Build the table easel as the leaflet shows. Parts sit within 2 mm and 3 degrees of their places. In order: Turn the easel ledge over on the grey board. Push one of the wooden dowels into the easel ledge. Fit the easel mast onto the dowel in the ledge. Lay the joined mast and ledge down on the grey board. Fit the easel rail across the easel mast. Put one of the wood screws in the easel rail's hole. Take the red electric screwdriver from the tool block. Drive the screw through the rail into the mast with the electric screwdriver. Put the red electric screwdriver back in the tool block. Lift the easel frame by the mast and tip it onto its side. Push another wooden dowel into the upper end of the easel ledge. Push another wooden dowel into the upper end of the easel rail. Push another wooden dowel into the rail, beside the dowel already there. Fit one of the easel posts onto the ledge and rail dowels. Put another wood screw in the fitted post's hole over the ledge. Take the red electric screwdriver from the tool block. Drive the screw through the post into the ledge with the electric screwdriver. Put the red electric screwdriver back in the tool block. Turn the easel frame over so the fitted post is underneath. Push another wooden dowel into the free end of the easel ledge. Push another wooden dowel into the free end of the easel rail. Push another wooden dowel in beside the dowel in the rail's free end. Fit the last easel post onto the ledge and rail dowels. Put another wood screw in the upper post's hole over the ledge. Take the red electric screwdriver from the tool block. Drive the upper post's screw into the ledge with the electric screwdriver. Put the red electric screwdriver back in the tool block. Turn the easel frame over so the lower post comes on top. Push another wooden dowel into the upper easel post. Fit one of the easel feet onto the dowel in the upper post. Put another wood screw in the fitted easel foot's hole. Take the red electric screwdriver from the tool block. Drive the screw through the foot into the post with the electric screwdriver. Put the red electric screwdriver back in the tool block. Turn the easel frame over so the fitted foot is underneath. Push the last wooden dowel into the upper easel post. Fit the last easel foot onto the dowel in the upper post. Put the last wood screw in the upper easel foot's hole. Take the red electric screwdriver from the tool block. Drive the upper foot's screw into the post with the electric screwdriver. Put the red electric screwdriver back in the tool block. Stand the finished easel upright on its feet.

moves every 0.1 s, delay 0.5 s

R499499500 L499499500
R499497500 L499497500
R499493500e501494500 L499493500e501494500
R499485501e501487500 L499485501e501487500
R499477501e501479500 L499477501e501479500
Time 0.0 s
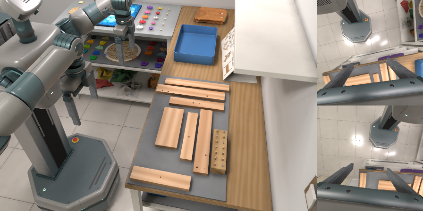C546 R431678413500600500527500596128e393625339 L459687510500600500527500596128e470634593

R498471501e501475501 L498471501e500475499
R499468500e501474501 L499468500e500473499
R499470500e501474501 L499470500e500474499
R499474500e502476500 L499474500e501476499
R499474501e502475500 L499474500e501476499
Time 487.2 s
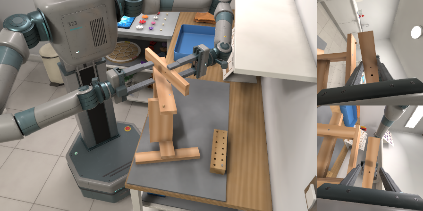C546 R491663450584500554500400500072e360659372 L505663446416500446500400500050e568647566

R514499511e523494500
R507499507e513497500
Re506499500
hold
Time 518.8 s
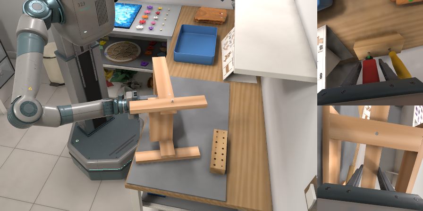C546 R505716462599500512500400506050e375678410 L643728673552584482533500594066e532639665

L498483501500499500490
L497471501
L497463500
L497456500
L497452500
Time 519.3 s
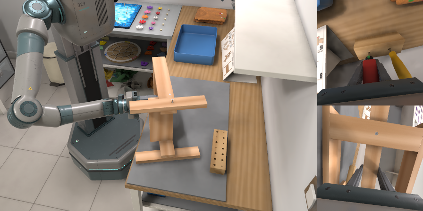C546 R505716462599500512500400506050e375678410 L643728673552584482533500594042e532639665

L492453496500505499500
L483460491500512497500
L471468482501519496500
L459473473501523495500
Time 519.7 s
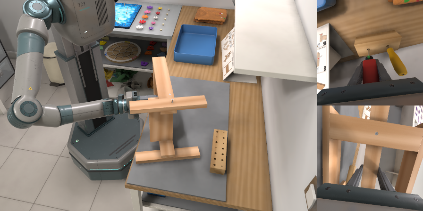C546 R505716462599500512500400506050e375678410 L643720673552584483532500595042e527638670

L451475465501524495500
L446476459501524496500
L445476455501523496500
L445477452501522497500
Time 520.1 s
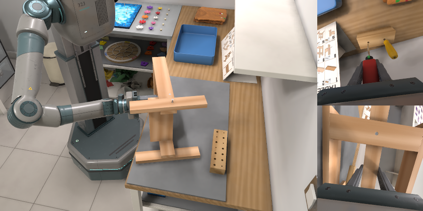C546 R505716462599500512500400506050e375678410 L640705671551583479540499592042e520638677

L447477450500521497500
L448477448500521498500e479503511
L450477447501520498500e484502508
L452477446501519498500e487502506
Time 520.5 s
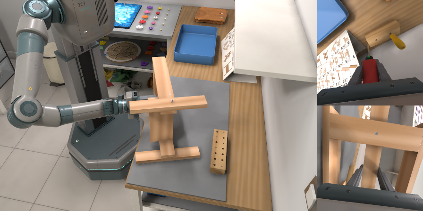C546 R505716462599500512500400506050e375678410 L625697659549581467563493578042e505641688

L454477444501519498500e494500503
L455477443501519498500e498500501
L457477441501518499500e505498498
L459476440501517499500e511496495
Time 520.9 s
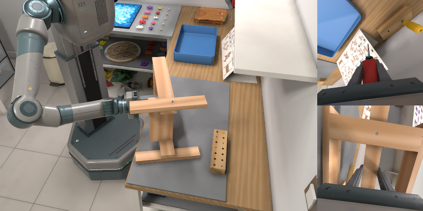C546 R505716462599500512500400506050e375678410 L607690643543580458579489560042e495642693

L461477439501517499500e517495492
L462476439501517499500e522495489
L464477439501516499500e525494487
L465476438501516499500e531492483
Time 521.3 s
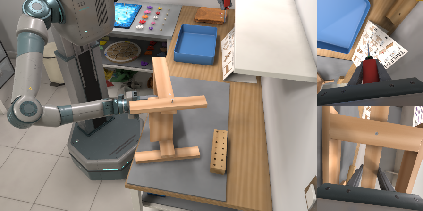C546 R505716462599500512499400506050e375678410 L592682624536580451590485541042e493642694

L466476437501515499500e535490479
L467476437502515499500e539490476
L469476437501514500500
L471477438501514500500
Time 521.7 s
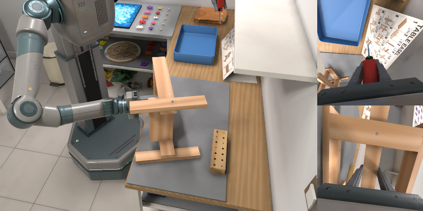C546 R505716462599500512499400506050e375678410 L580675603527580447596483523042e499640691

L472477438501514500500
L473477437502513499500
L473477436502513499500
L474478436502512500500
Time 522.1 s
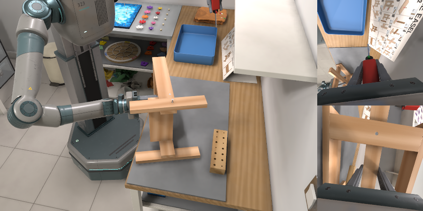C546 R505716462599500512500400506050e375678410 L570667582519581445598481505042e512636684

L475478436501512500500
L475478436501511500500e539479442
L476478436501511500500e535476440
L476479436501510500500e532477436
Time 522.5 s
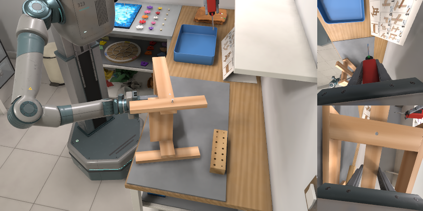C546 R505716462599500512499400506050e375678410 L561660560510582444597481489042e528631670

L477480436501510500500e528478434
L477481436501510501500
L477481435501510501500
L477481435501509501500
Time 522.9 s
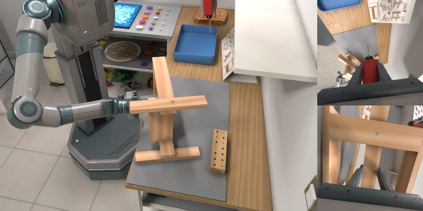C546 R505716462599500512499400506050e375678410 L553653537502584445595481475042e542624650

L477482435500509501500
L477483435500508501500
L477484436500508501500e502483430
L476484435500508501500
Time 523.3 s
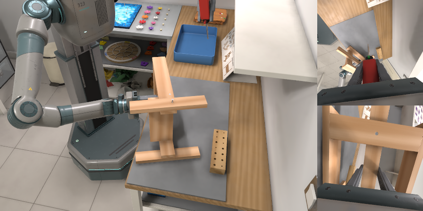C546 R505716462599500512499400506050e375678410 L546647515495585447591483463042e551617627

L476485435500508502500
L475486435500507502500
L475488436500506502500
L474489436500506502500
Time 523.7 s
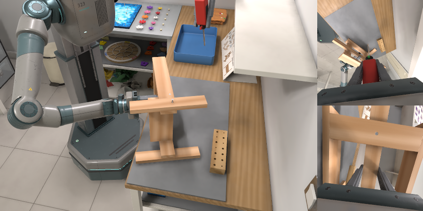C546 R505716462599500512499400506050e375678410 L539641492488585450587485453042e555611603

L473490436500506503500
L472491436499506503500
L471493436499505504500
L470494437498504504500
